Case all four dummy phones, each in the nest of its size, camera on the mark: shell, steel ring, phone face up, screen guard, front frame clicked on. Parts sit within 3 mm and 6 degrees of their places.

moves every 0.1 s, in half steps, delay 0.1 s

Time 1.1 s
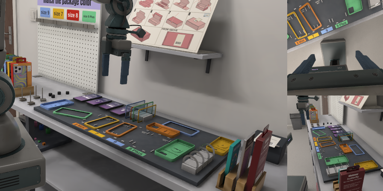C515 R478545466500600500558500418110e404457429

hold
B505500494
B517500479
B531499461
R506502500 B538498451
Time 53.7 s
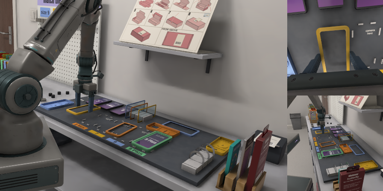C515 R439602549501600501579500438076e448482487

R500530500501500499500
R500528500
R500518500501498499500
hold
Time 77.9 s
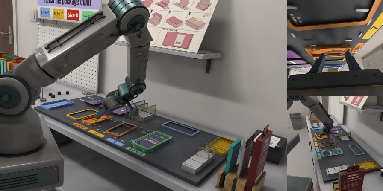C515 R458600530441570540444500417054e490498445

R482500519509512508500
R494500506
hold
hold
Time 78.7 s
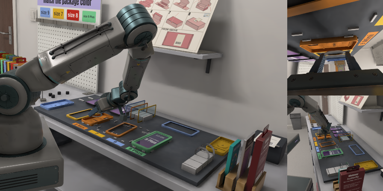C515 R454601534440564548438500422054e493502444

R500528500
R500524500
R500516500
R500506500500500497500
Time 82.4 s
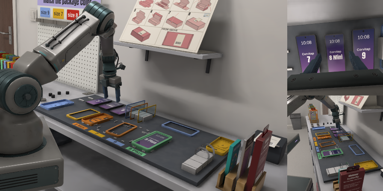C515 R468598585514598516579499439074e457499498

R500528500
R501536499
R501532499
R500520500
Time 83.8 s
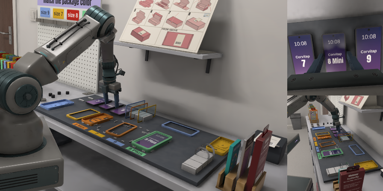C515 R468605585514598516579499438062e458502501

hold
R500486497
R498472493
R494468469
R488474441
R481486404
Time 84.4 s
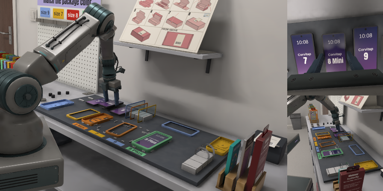C515 R467601581514598516579499439062e457496496

R477492380
R473498363e482426427
R473498363499502501500e476432427
R475500370e470440433
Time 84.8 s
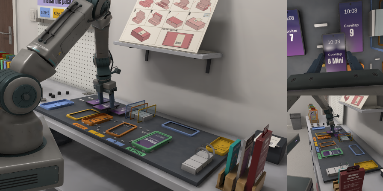C515 R462600554513598517579500438062e453481482

R477500383e468450441
R484498418e477466461
R492498453e488482478
R495500485e496494493
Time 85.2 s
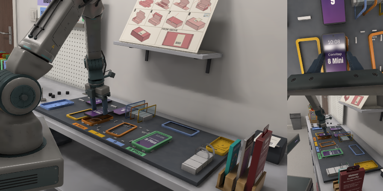C515 R459599537513598517578500438062e448473473

Re499500499
hold
hold
hold
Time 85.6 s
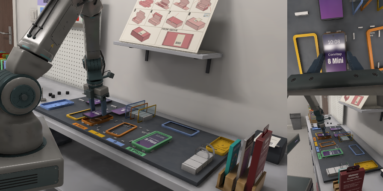C515 R458600536513598516578500438062e448473473

R500502500
R501508499
R500518500
R500524500
R500520500
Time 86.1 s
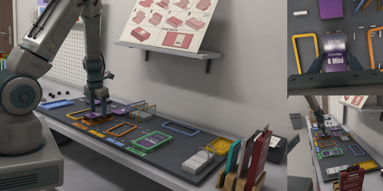C515 R458602536513598516578500438062e448474475

R500514500
R500506500501500499500
R500502500501500499510
R499500499500500500508
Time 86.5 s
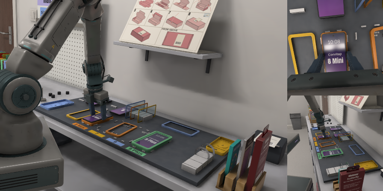C515 R458605536514598517578500438063e447475477

hold
hold
hold
hold
R503484500
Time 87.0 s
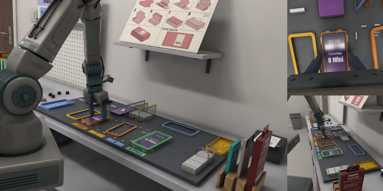C515 R458605536513598516578500438070e448475477

R508468500
R527452501503500497500
R551446502504500496485
R584442508508500494500
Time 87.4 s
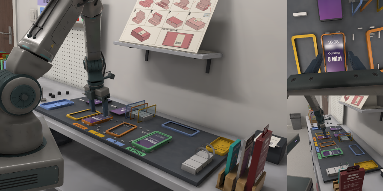C515 R462598536515597517578499438070e448472470

R609446516510500493476
R622458537511500491500e549514478
R621472559511498491486
R610488570511498491500
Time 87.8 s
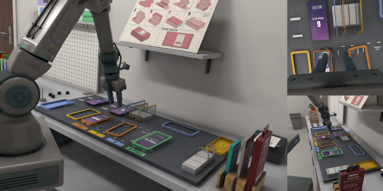C515 R486588543520595525579500438027e457474465

R592496569510500493487
R559500551507500493500
R534500530504500496500
hold
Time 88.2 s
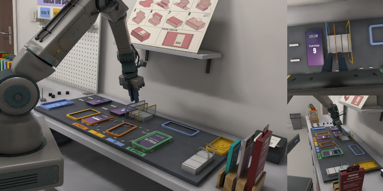C515 R499587553523593529579499439014e464480470

hold
R500500500
hold
hold
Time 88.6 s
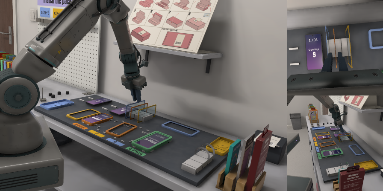C515 R500587554524593529579499438014e464481470

R503506503
R506514508
R513530518
R517540522
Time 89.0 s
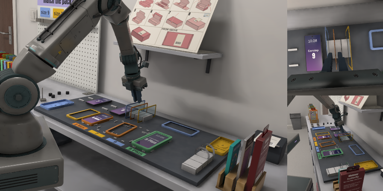C515 R502590556524593529579499438014e465483472

R516534521
R512522514
R504508507
hold
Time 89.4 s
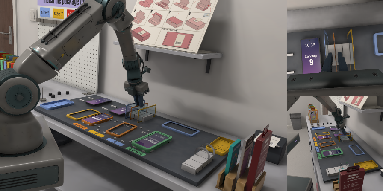C515 R504595559524593529579499438014e468487476

hold
R500500500500500500486
hold
hold
hold
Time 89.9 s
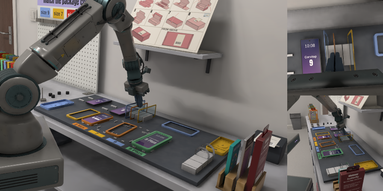C515 R504595559524593529579499438000e468487476

hold
hold
R497488494
R490474487499500499500
R474452467494500492500
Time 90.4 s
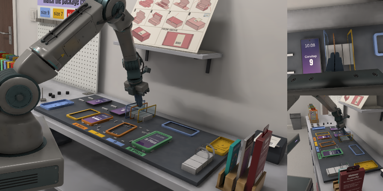C515 R504593558524593529579499438000e467485475

R454442444487500485500e432438473
R436452419477500475500e405432480
R423476404470500468500e392440493
R412496401467500462500e391454506
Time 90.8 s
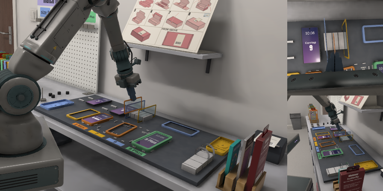C515 R492584544538591517577479440000e450473471

R406504410467500460500e408472517
R397516442465500458500
R389524482468502458500
R390532519471500461500
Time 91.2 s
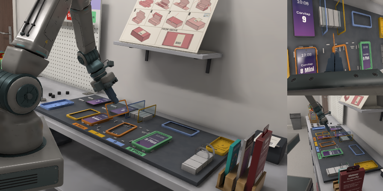C515 R472587532562578498566446448000e434471479

R404530533475500465500
R433524527481500476500
R462514516488500486500
R486504506
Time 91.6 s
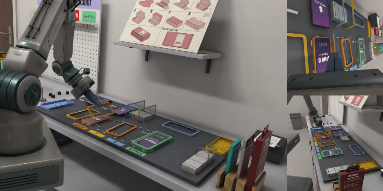C515 R457591537575565488555429457000e426481495

hold
R500500500500500500500
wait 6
R501504499
R501508499
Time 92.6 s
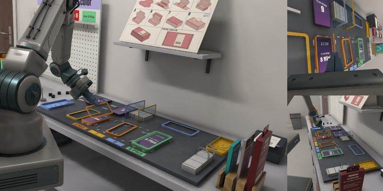C515 R457592537576564488554428457000e426482496

R500516500
R500522500
R500520500
R500512500
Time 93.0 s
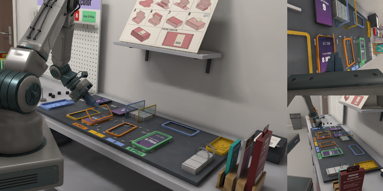C515 R457595537576564488554428457000e426484498

hold
R500502500500500500536
hold
hold
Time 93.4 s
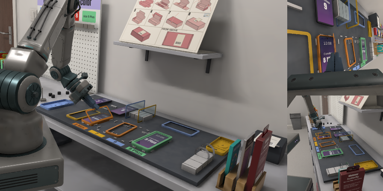C515 R457596537576564488554428457030e426484499

hold
R500498500500500500528
hold
R500500500
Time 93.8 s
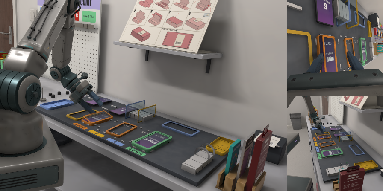C515 R457596537576564488554428457064e426484499

hold
R500500500500500500516
hold
hold
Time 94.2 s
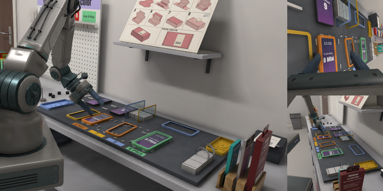C515 R457596537576564488554428457080e426484499

hold
R496488499
R496478496500500503500
R507474487503500514500
R526482475505502527500
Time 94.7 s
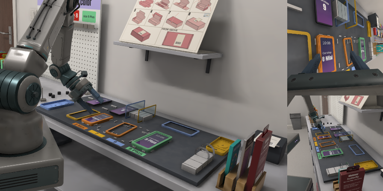C515 R456593537573567489557430457080e427481495

R554500455508504547500
R575520439511504561505
R586528431513504568500e583466399
R585530432513502568500e578482414
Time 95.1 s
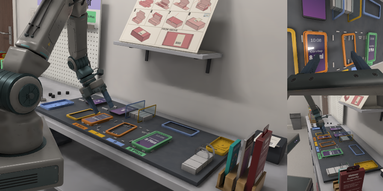C515 R470595525543590492577459451085e440473477

R581528439511502563500e579498429
R578526445511502558500e589514439
R559518459511500544500e578518451
R532510475508500527500e553516465
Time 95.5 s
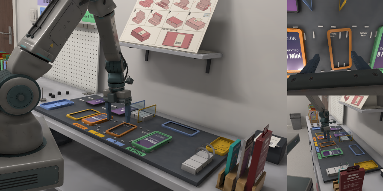C515 R485600514506600499585495448085e457474465

R510504490
R503502497500500503500
hold
hold
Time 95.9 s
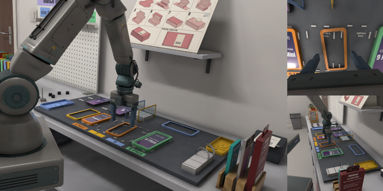C515 R487601513501600500586500448085e460475462

hold
hold
R500506500
R500514500
R500528500
